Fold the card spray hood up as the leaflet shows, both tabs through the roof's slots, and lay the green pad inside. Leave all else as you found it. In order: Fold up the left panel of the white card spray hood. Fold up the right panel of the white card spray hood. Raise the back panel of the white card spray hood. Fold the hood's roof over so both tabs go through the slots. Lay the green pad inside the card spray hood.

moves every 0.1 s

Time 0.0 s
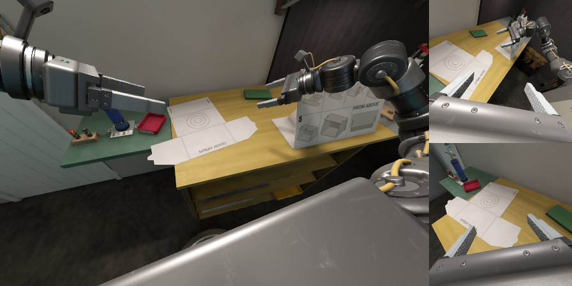C551 R547577370428556541544492589110e639565307 L470539310573554542560479423110e366530274

hold
R500498500 L500498500
R500493500e500493500 L500493500e500493500
R500486500e500486500 L500486500e500486500
R500479500e500479500 L500479499e500480500
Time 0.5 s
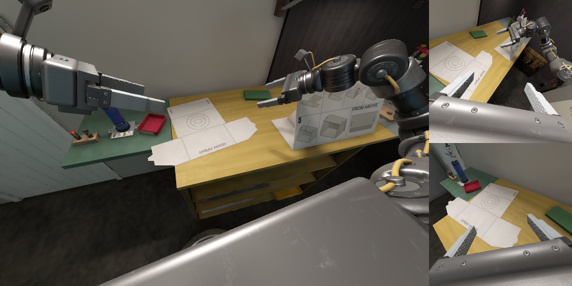C551 R547576370428556541544492589110e639565307 L470539310573554541560479423110e366530274

R500474499e499478502 L500475499e500476500
R500472499e499476502 L500472500e501474500
R500475500e499477501 L500475500e500476500
R500478500e500477500 L500478500e500478500
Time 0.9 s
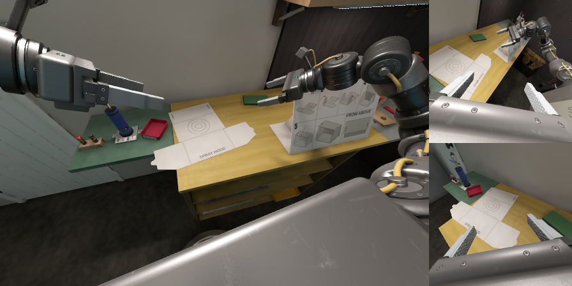C551 R547575370428556541544491589110e638564308 L470537310573554541560479423110e366529274

R500478500e500478500 L500478500e500478500
R500479500e500479500 L500479500e500479500
R500479500e500479500 L500478499e500479500
R500480500e500479500 L500480500e499480500
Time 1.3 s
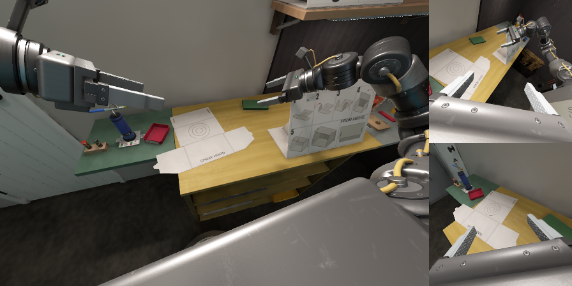C551 R547575370428556541544492589110e638564308 L470537310573554542560479423110e366529274

R500479500e500478500 L500479500e500479500
R500479500e500479500 L499479500e499479500
R500477500e500478500 L499478499e500478500
R500477500e500477500 L500477500e500477500
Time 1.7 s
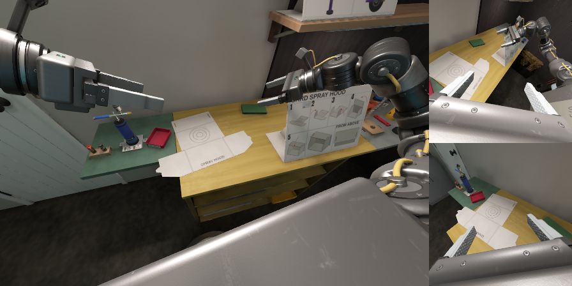C551 R547575370428556541544492589110e638564308 L470538310573554541560479423110e366528274

R499478500e500477500 L500478500e500478500
R500483499e501479498 L500483500e499481500
R500489499e501485497 L500489500e499487500
Re501493498
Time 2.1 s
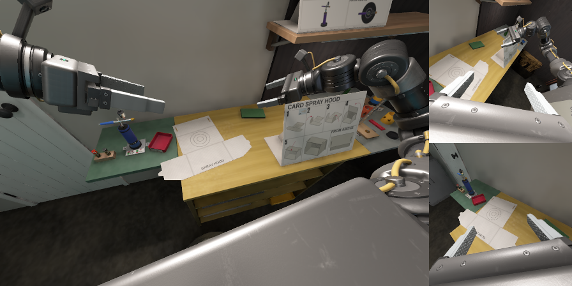C551 R547576370428557541544492589110e639564307 L470539310573554542560479423110e366529274

hold
hold
hold
hold
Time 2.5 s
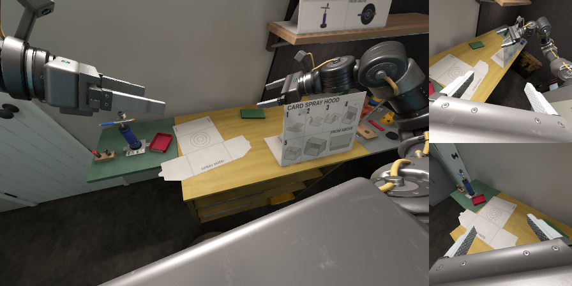C551 R547577370428556541544492589110e639565307 L470539310573554542560479423110e366530274

hold
B495500508
B485500525
R499499499 L499500498 B473499544
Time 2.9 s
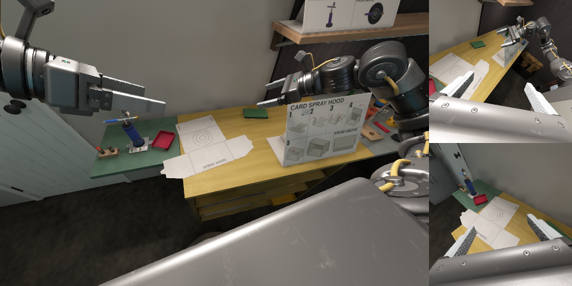C552 R547577369428557540544492589110e639565304 L470540310573555541560478423110e366530275

R498497496 B467498556
B466498556
B473499545
B484500525
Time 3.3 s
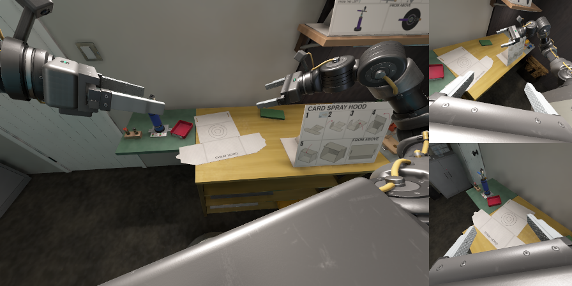C551 R547576370428556541544491589110e639566309 L470539310573554542560479423110e367531275

R503503505
R503503505 L503501507
hold
hold
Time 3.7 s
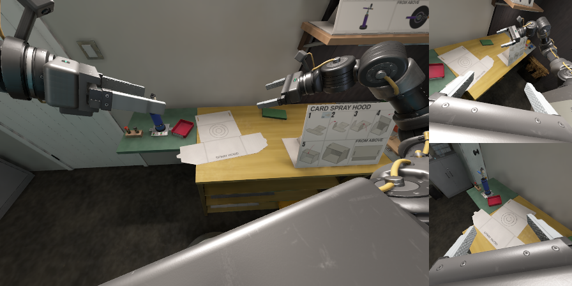C552 R547577370428557541544492589110e638565306 L470539310573554541560479423110e366530273

hold
R500499498
hold
hold
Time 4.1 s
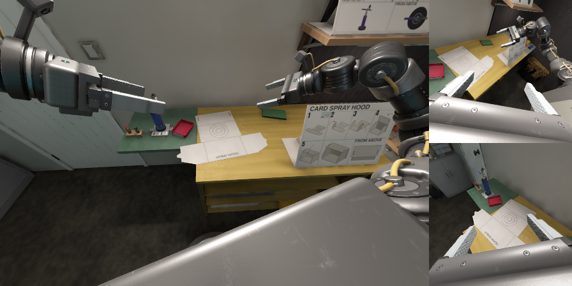C551 R547577370428556541544492589110e639565307 L470539310573554542560479423110e366530274

R500500501
hold
R499500499 L499501499
R498504501499502499500 L500506503499498500500
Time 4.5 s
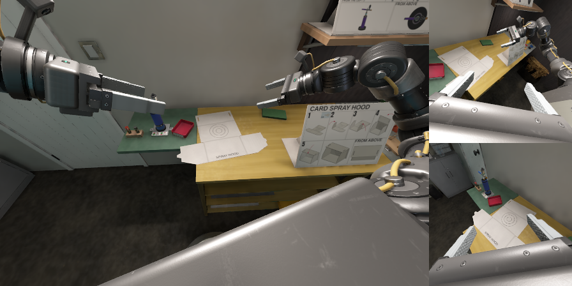C551 R547577370428556541544491589110e639565307 L470540311573554542560479423110e366530274

R497509504497505498500 L500514509498496501500
R494516507495509497500 L499526517496493502500
R492522509494511497500 L498536522494490503500
R490525510493513496500e483508520 L497545527493488504500
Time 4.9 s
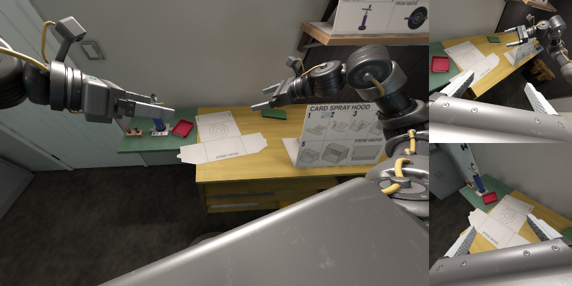C551 R544584373436562545555496584110e635568312 L470551317567559546568476431110e368534277

R490525511493514496500e482503521 L497549529493487504500e511510514
R491525510493514495500e482500521 L497551530493486504500e511507512
R492526509493514495500e481499521 L496551530493485504500
R493526509493513496500e482499519 L497551529492485504500
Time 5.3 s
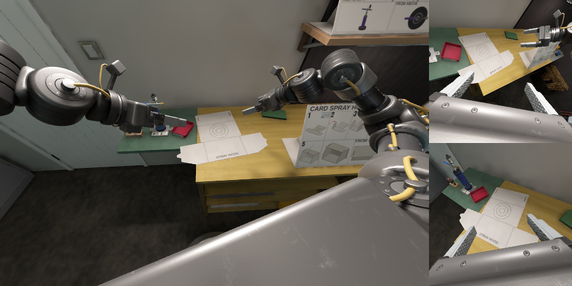C551 R541594377449570550570500572110e627569320 L469571329554567551581474448110e373538283

R495528509493513496500e484498517 L497550529492486505500e517509518
R498530509492513496500e483497516 L497550530492486505500e518508517
R500531508493514496500e486495514 L497549530493486504500e520512517
R502533507493513496500e487494512 L497551529493485504500
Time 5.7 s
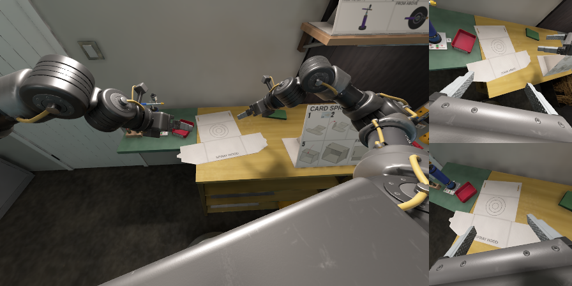C551 R540606380462578550582502557110e621568326 L468591341540576552591475467110e381543290

R505535506493513496500e489493510 L496551529493485504500
R509537506493513496500e490495508 L496550529493486504500
R512539506493513496500e492495507 L497550529492486504500
R515541505493512496500e492500505 L497549529492486504500
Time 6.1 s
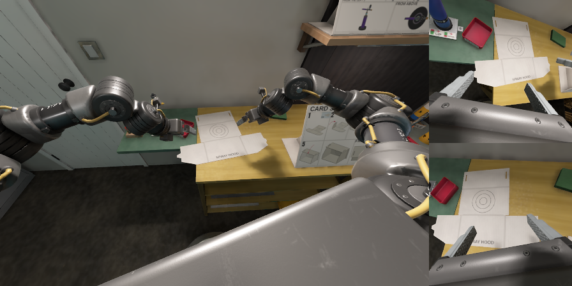C551 R544622383476585548591503542110e618566330 L466612353525583549597477488110e391552296

R517543505493512496500e493508503 L497550528493486505500
R517544504494512496500e492514502 L497550528493486505500
R515542504495511496500 L498550528493486504500
R512539502495509497500 L497549527493486504500
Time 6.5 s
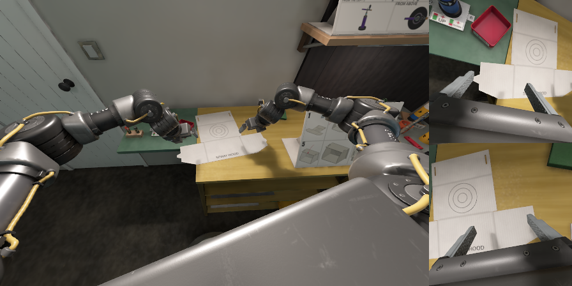C551 R549637384486589544596501528110e615571331 L465630362513589545598483506110e404561302

R508536502496506498500 L497547524494487503500
R505532501 L498543518496490502500
R503527500500502499500 L499538511497494501500e523524501
R500519499 L500528505
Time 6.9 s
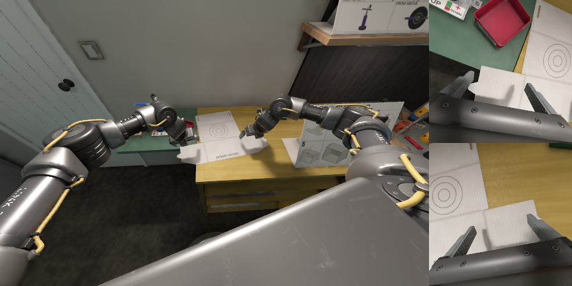C551 R552651385491591541598500522110e613577330 L464647370503592539597487521110e416570304

R499511499500500500500 L500517502500499500500
R499505499 L500508501
R500502500 L500504500
hold
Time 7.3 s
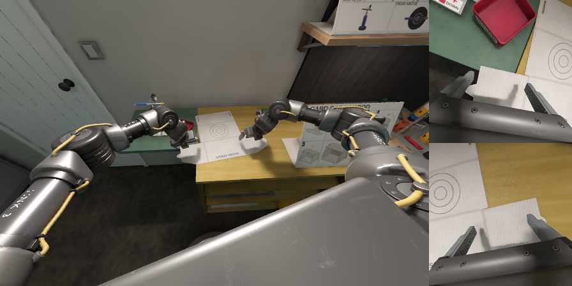C551 R552654385491591541598500522110e612578330 L465652371503592539597487522110e418573304

hold
hold
R499505499 L499506499
R500510499 L499512499
R500513499 L499517499
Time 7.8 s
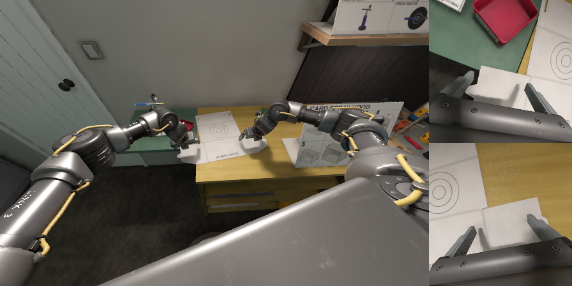C551 R552656385491591541597500522110e612579330 L464655370503592539597488522110e418575303

R500512500 L500516501
R500511500 L501514500
R500508500 L502509500
R500507500 L503505500
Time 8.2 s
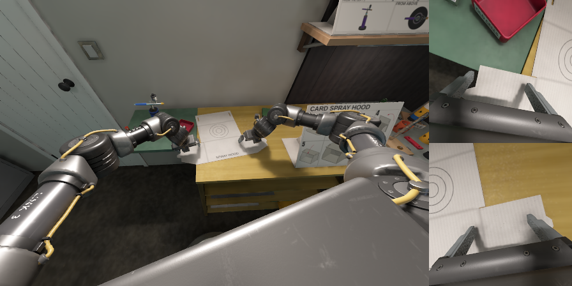C551 R552660385491591541598500522110e612581329 L465660370503592539597487522110e420578302

R499506500 L504502501
L505500501
R500506500 L506499502
L505499502
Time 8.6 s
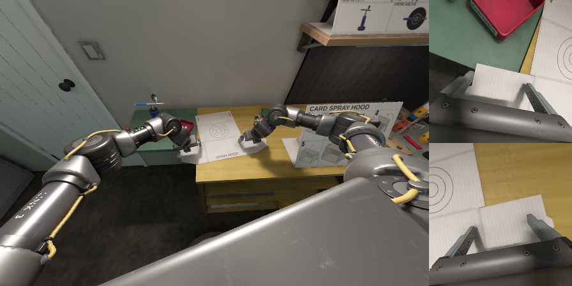C551 R552661386491590542598500522110e612582329 L466661371503592539597487522110e422578303

L505497502
L505495502
R499506500500500500500 L505493502
L505491502
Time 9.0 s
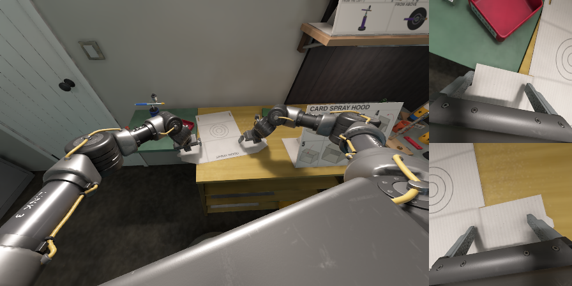C551 R552660386491590542598500522110e612582329 L467659371502592539597488522110e423577304

L505488502
L506484502
L507480502
L510476502
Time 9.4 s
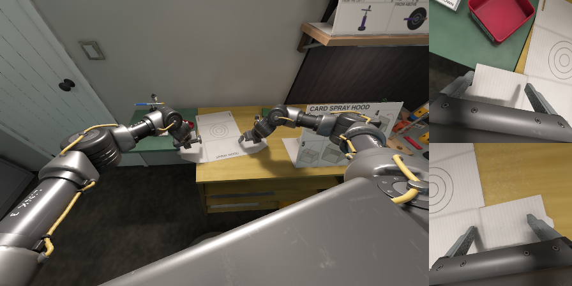C551 R552660386491590542598500522110e612582329 L467654372502592539597489522110e422574305

L512472503
L517466505501501497500
L522462506501501494500
L528461507502500492500
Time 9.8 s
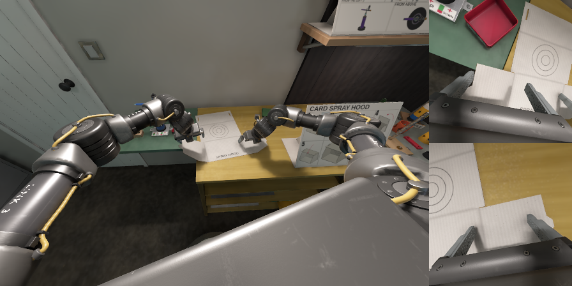C551 R552660386491590542598500522110e612582329 L472640373505592540597486522110e424567307

L531464508502500491500
R500506499 L535469509502500491500
L537473510502500492500
L536480509501500493500
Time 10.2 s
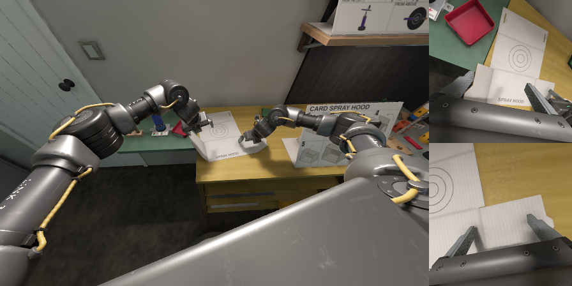C551 R552660386490590542598500522110e612582329 L486627375515590542594474521110e429561308

L530487508501500494500
L521488506501500495500
L512487503
L504486496502501499500
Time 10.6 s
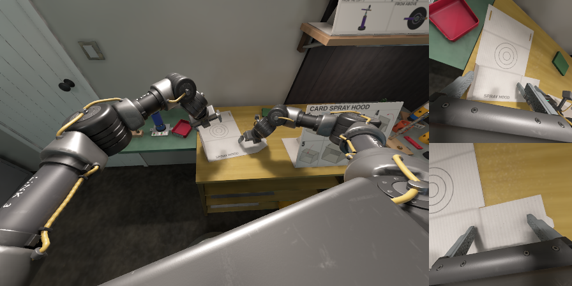C551 R552660386490590542598500522110e612582329 L495621377521588543592468521110e434559308

L501490488503502500500
L500502476505503501500
L501516466506504501500
L504527459508504501500
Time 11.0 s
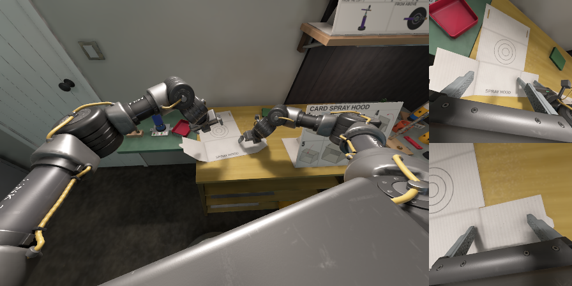C551 R552660386490590542598500522110e612582329 L496621368522585548593468515110e426562308

L505531458509504502500
L506534457510504502500
L505535457510504502500
L503535463509503504500
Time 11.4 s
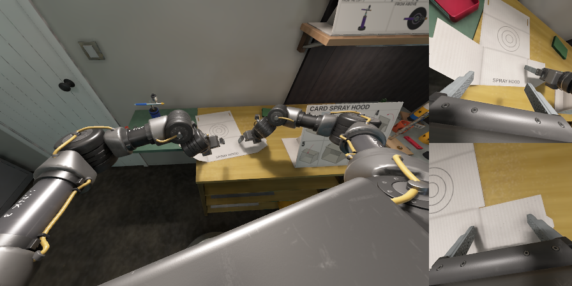C551 R552660386490590542598500522110e612582329 L497632353522579557595468507110e419575304

L501535471508501507497
L498536483508498512500
L496537491508496515495
L494536496508494516500
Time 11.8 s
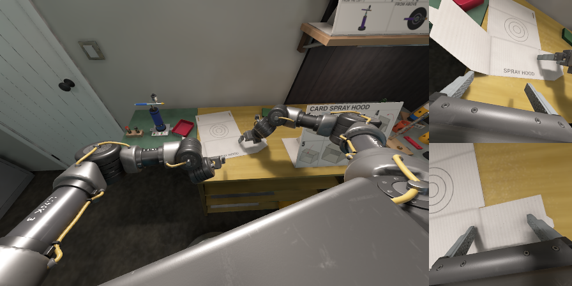C551 R552660386490590542598500522110e612582329 L497646343514574566598479504110e426585301

L493534500507494516500
L492524509506493512500
L492515518505492509500
L491506525504491505468
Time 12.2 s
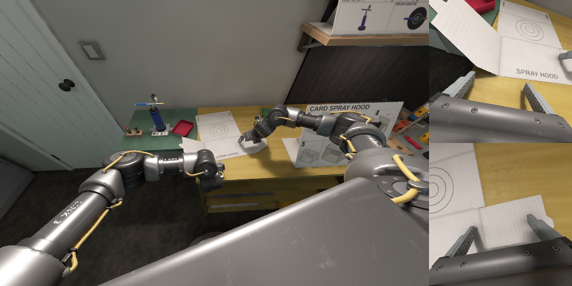C551 R552660386490590542598500522110e612582329 L494658345492567574599498513105e438591299

L492503527503492503460
L492501527502494501460
L495502524501497500460
L496503518501499500460
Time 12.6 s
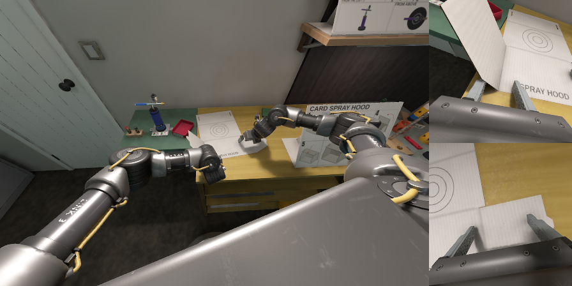C551 R552660386491590543598500521110e612582329 L491659354484564575598500521054e442588301

L498505510500500500460
L500505504500500500467
L500505502
hold
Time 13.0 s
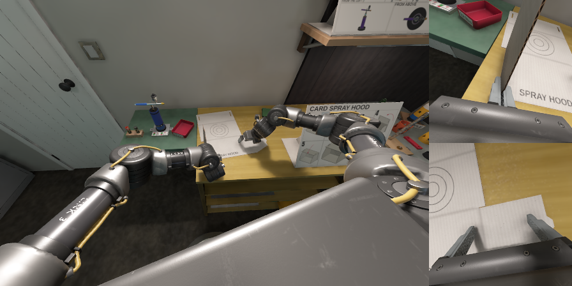C551 R552661386491590543598500521110e612582329 L490660358483564575598500522001e442587301

R500505498 L500506500
R500500498
R502494497
R508487495499499501500
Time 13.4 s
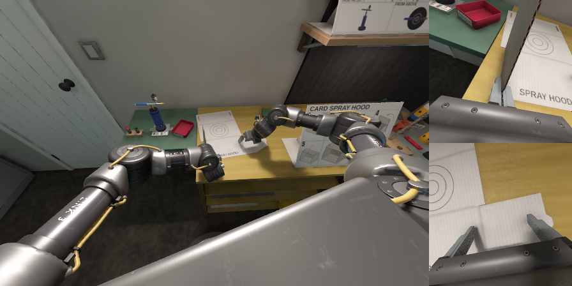C551 R552660385491590542598500521110e612581329 L490660358484564575598500521001e442587301

R515483494501500502500
R524487489502500503500
R530492486502499503500
R527495489502499503500
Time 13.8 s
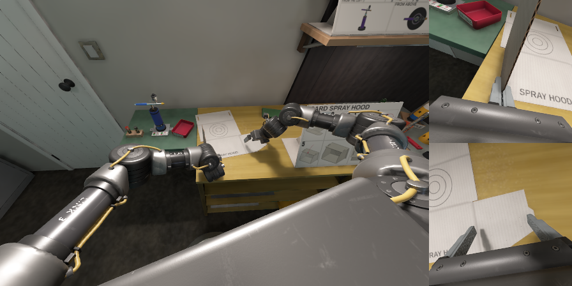C551 R560654381488589544598503522110e623577323 L490660358483564575598500522001e442587301

R518497493501500503500
R508499497
hold
hold
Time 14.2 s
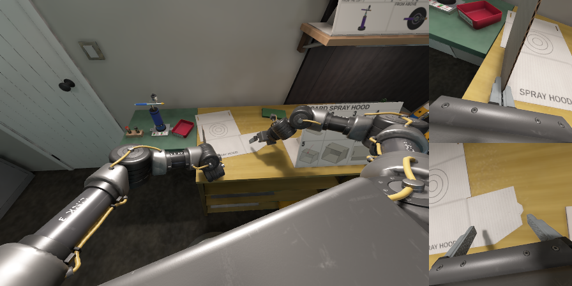C551 R565653378485588545597505522110e628574318 L490660358483564575598500522001e442587301

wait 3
R500501502
hold
R500501502
hold
hold
R499506505
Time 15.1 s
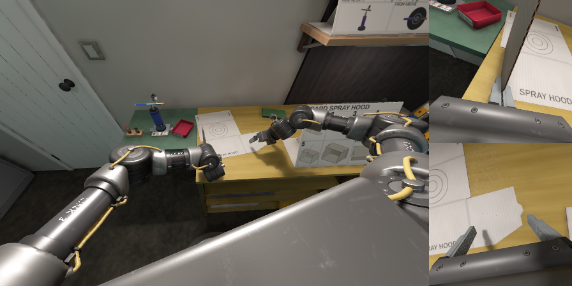C551 R565653379485588545597505522110e628574318 L490660358483564575598500522001e442587301

R498511509
R498515508
R499515504
R499513500
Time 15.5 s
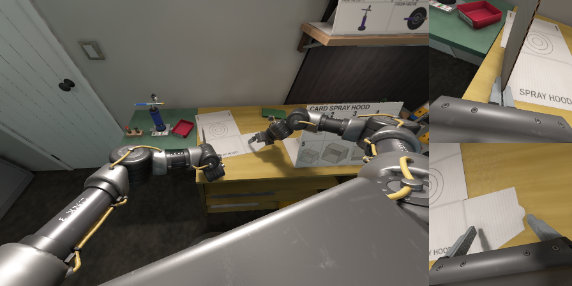C551 R565658381485588545597505522110e626577319 L490660358483564575598500522001e442587301

R498510500
R497506500
R497504500
R495503500
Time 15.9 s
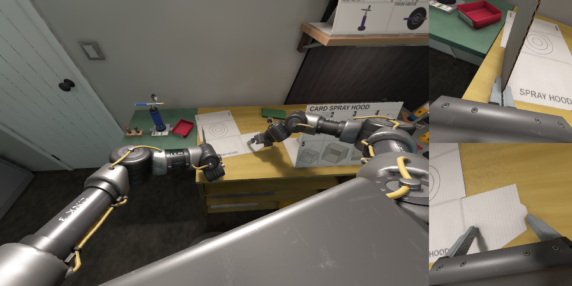C551 R564660381486588545597505522110e625578319 L490660358483564575598500522001e442587301

R493503499
R492502499
R493502499
R494500499
